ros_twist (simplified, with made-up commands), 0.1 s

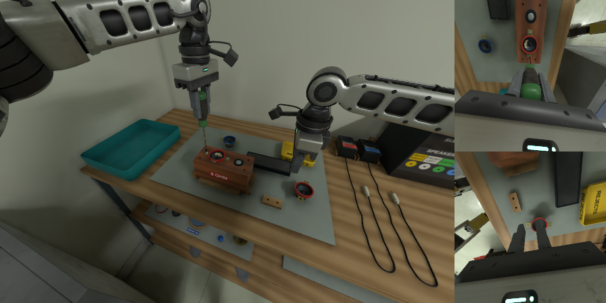R 425 -185 995, 0 -1 -100, 94 -35 1, 22. L 522 75 1108, 0 0 -100, -85 52 0, 29. Base. Head 0 40. Camera 125 1 1294, 77 1 -64, 1 -100 0

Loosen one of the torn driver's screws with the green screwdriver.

right_twist: {linear: {x: 0.000, y: 0.000, z: 0.000}, angular: {x: 0.00, y: 0.00, z: 0.00}}
right_gripper: {position: 0.022}
left_twist: {linear: {x: -0.002, y: 0.003, z: -0.003}, angular: {x: 0.00, y: 0.00, z: -2.28}}
left_gripper: {position: 0.000}
cmd_vel: {linear: {x: 0.000, y: 0.000}, angular: {z: 0.00}}
head: {pan: 0.00, tilt: 0.00}
